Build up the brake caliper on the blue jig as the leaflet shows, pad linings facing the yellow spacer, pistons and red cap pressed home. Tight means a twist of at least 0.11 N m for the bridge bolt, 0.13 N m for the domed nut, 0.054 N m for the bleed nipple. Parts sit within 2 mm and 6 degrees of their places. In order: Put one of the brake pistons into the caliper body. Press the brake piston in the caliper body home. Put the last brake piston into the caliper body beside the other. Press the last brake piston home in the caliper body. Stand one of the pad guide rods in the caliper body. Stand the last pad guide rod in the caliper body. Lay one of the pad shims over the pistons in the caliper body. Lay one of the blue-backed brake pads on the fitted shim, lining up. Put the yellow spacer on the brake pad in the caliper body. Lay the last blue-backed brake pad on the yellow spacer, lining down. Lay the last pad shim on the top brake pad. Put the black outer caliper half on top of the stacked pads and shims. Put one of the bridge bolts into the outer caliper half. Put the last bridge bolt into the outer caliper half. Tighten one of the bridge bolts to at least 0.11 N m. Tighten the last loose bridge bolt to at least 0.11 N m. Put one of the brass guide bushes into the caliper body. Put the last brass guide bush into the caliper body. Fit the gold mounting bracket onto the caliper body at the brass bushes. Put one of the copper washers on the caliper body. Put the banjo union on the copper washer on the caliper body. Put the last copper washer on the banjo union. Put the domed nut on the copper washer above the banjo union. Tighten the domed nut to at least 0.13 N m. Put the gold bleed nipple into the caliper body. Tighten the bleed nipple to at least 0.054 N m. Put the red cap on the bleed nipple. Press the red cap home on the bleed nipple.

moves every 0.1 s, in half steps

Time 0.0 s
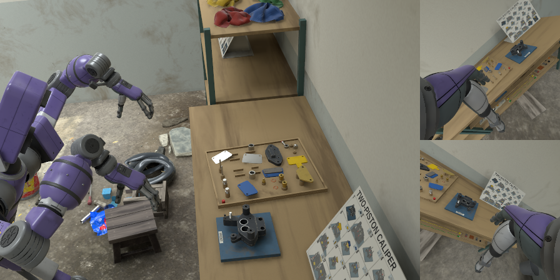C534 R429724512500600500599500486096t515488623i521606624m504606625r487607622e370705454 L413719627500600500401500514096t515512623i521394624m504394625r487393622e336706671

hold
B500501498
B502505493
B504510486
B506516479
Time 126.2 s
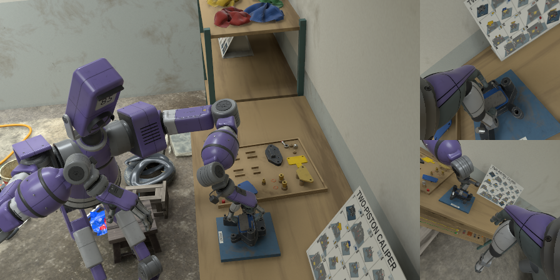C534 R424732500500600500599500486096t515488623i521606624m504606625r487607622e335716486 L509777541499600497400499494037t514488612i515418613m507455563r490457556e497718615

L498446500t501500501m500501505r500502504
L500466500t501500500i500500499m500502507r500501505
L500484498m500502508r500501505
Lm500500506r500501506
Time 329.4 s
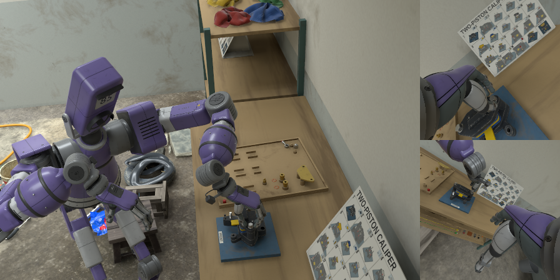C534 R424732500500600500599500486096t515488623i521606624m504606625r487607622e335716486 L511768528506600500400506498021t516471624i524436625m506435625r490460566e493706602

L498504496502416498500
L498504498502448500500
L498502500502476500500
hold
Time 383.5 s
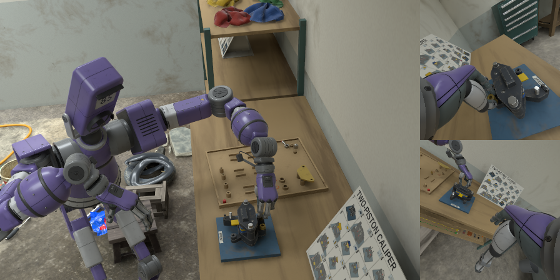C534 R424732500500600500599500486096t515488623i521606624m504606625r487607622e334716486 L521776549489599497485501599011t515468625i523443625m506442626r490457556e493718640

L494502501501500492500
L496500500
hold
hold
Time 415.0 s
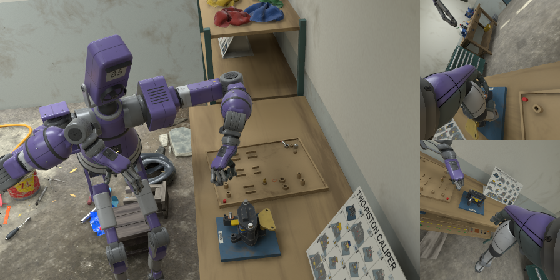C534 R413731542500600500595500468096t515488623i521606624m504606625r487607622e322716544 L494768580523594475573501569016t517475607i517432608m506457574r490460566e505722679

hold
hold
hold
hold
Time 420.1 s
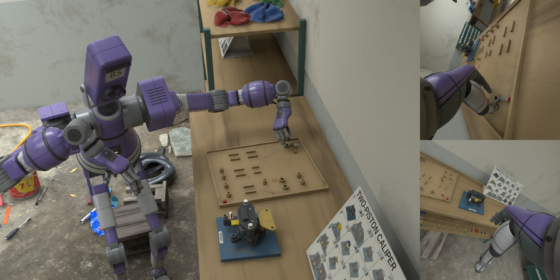C534 R413732541501600500595500468096t515488623i521606624m504606625r487607622e322716544 L559790672534591477550503586015t515475624i516432625m506457574r490460566e487753704

L500524500
L500516502
hold
hold
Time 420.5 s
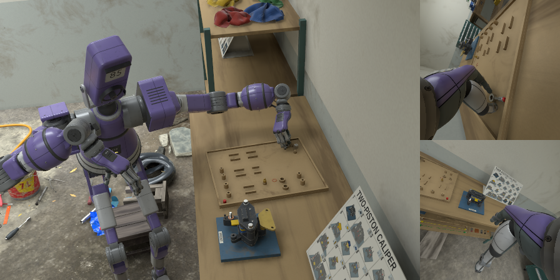C534 R413732541501600500595500468096t515488623i521606624m504606625r487607622e322716544 L559793672534591478550503587015t514475624i516432625m506457574r490460566e487755704

hold
Lt501495500i500504500
hold
hold
Lt501494500i500504500
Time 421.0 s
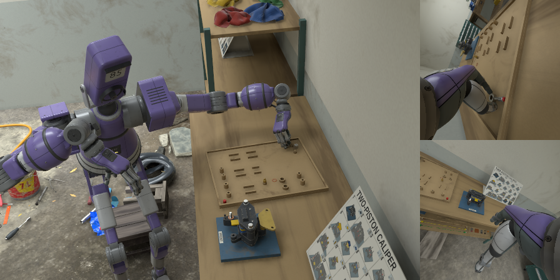C534 R413732541501600500595500468096t515488623i521606624m504606625r487607622e322716544 L559793672534591478549503587012t514473625i516435625m506457574r490460566e487755704

Li500504500
Lt501494500i500504500
Lt501494500i500505500
Lt501495499i500502499
L500504498t502489496i501508497m500500498r500500498
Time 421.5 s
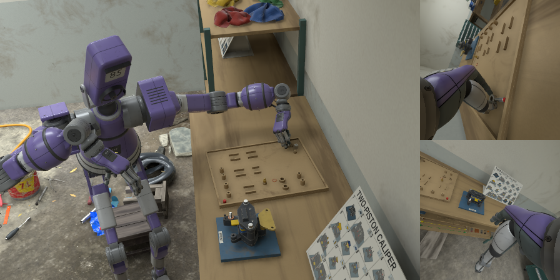C534 R413732541501600500595500468096t515488623i521606624m504606625r487607622e322716544 L559793672534591478549503587008t514470625i515439626m506457574r490460566e487755704

Lt502483494i502514495m500500497r500500497
L500498498t503481493i503516494
L500490500t503482494m500500497r500500497
L500480500t502485496i502513496m500500497r500500497
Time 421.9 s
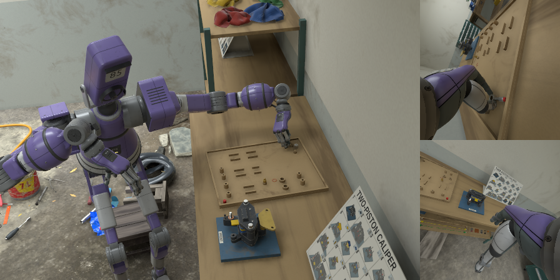C534 R413732541500600500595500468096t515488623i521606624m504606625r487607622e322716544 L559792672534591478549503587005t514468624i516439625m507457571r490460563e487754704

L500474500t502491498i501508498m500500497
L500478500t502493498i501507498m500500497r500500497
L500484500m500500497
L500492500t501493498m500500497r500499497
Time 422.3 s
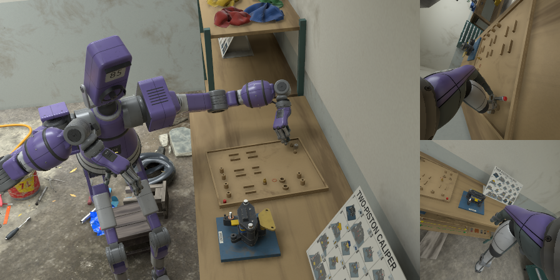C534 R413732541501600500595500468096t515488623i521606624m504606625r487607622e322716544 L559788672534591478549503587006t515469624i516439625m507456568r490460559e487753704

Lm500500497
hold
Lt500492498m500499498r500499499
hold
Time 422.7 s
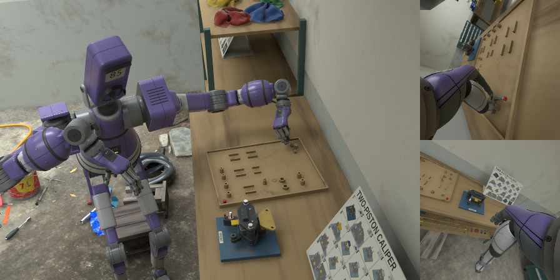C534 R413732541500600500595500468096t515488623i521606624m504606625r487607622e322716544 L559788672534591478550503587007t515469624i516439625m507456564r490458557e487753704

hold
L490496481500496500500
L479492460500490500500e474518519
L464486434500482500500
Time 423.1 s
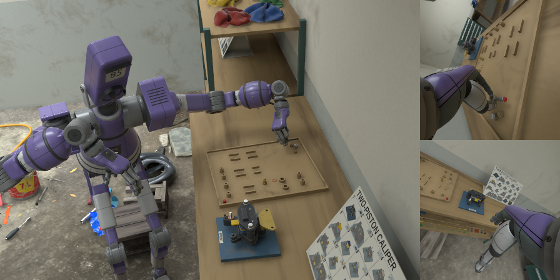C534 R413732541500600500595500468096t515488623i521606624m504606625r487607622e322716544 L557787667535591480545503589007t514469624i516439625m507455564r490458557e485755706

L454484417500476502500t501491498i501508497r500499499
L447482406500472502500t501490498i501510497m500500499
L446480402498472502500t501488497i501512496
L449480405498474502500t502486496i502513496
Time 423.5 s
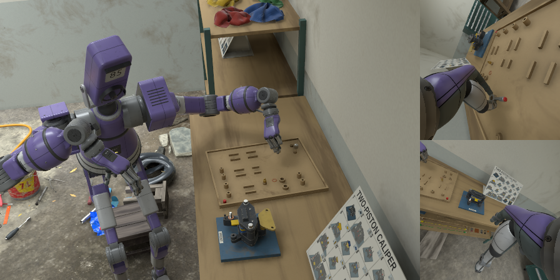C534 R413732541500600500595500468096t515488623i521606624m504606625r487607622e322716544 L546783648537592487527503596007t514469624i515439625m507455563r490457556e478761709

L449482405498474502500t502484495i503515495
L449482403498472502500t502483494i503516494
L449482403498472502500
L449480403500472502500
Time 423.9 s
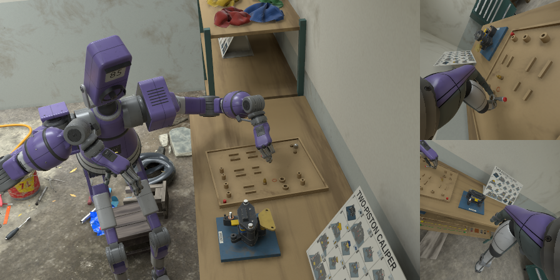C534 R413732541500600500595500468096t515488623i521606624m504606625r487607622e322716544 L536779628538592495508503600006t515468624i516439625m507455563r490457556e479761708

L449480405500472502500t502484495
L449480405498472502500
L449480403498472502500
L449482405498474502500
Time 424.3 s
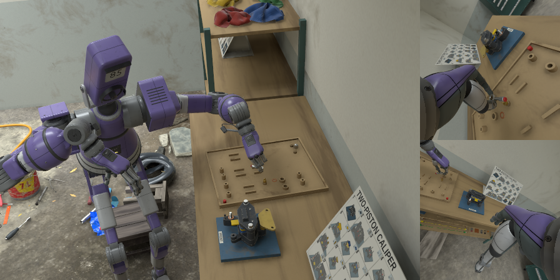C534 R413732541500600500595500468096t515488623i521606624m504606625r487607622e322716544 L525775609538593503488502599006t515468624i516439625m507455563r490457556e488754702

L449482403498472502500
L449480403498472502500
L449480405498472502500
L449480405498472502500
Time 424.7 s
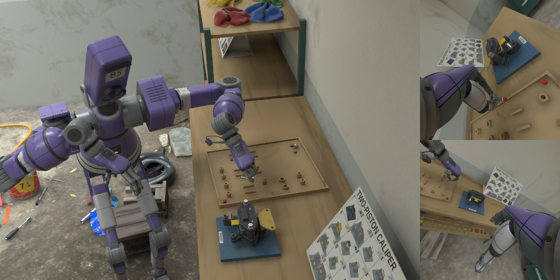C534 R413732541500600500595500468096t515488623i521606624m504606625r487607622e322716544 L515771589536593510469502595006t515468624i516439625m507455563r490457556e503731685

L449480403498472502500e520338361
L449480403496472502500e497370349
L447482404496472502500e481406351
L449480403498472500500e470428359
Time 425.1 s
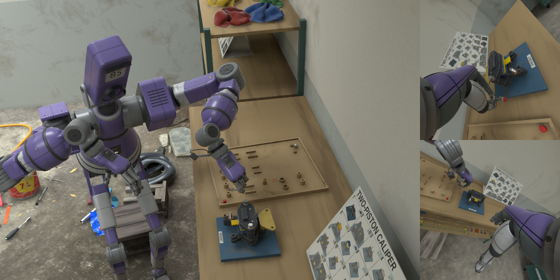C534 R413732541500600500595500468096t515488623i521606624m504606625r487607622e322716544 L504768570532593516450503587006t515468624i516439625m507455563r490457556e503702656

L449482405498474502500
L456490418498478502500
L464502436498482500500
L477520458498488500500t502486496i502514495e483512442
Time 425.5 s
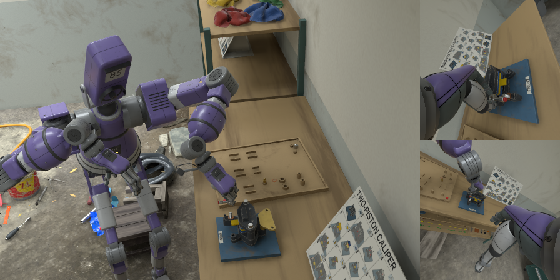C534 R413732541500600500595500468096t515488623i521606624m504606625r487607622e322716544 L495767554529594520438503578006t515468624i516439625m507455563r490457556e495695631

L490530479498494500500t501492498i500509497m500499499e501530470
L499526494i500508497e507528487
L500516498t501493498i500507498
Li501507498m500500501
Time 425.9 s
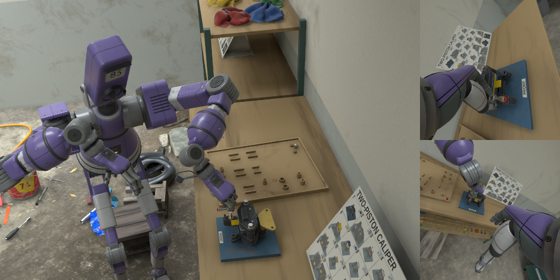C534 R413732541501600500595500468096t515488623i521606624m504606625r487607622e322716544 L495771553528594520436503577008t515469624i515439625m507454562r490457556e496700627

hold
hold
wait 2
L500502500
L500504498500500502500
